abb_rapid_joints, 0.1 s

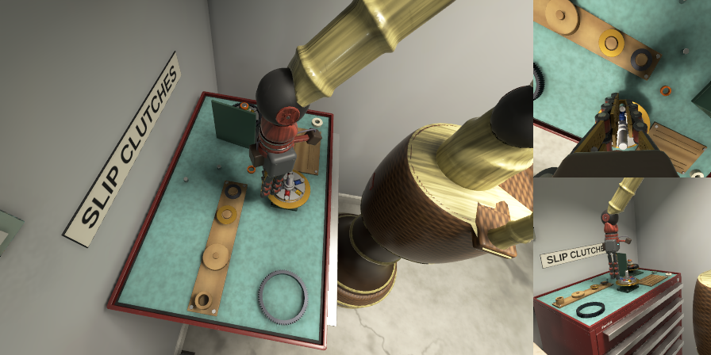R joints -27 11 32 95 0 42 -13, 508 249 76, 0 0 -100, 64 -77 0, 11. Torso joints 310. Camera 452 542 609, 11 -51 -85, -94 -33 8
MoveAbsJ [-27.4,10.9,31.7,95.3,0.2,41.7,-12.6], vmax, fine, tool0;
g_MoveTo 10.7;
Set_torso [310.0];

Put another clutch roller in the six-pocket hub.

MoveAbsJ [-27.2,9.9,32.2,96.5,0.2,41.0,-12.8], vmax, fine, tool0;
g_MoveTo 7.4;
